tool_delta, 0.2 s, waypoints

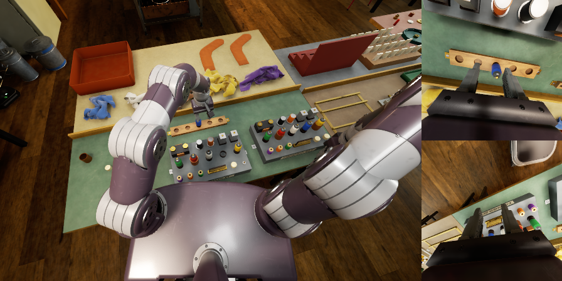R 449 635 262, 1 100 1, -100 1 -1, 41. L -39 733 519, 0 100 0, -96 0 -27, 50. Base. Head 0 62. Camera 866, 0 88 47, 100 0 0

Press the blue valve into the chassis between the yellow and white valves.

R500500500500500500500 L472517506500499500500 B500500500 E500500
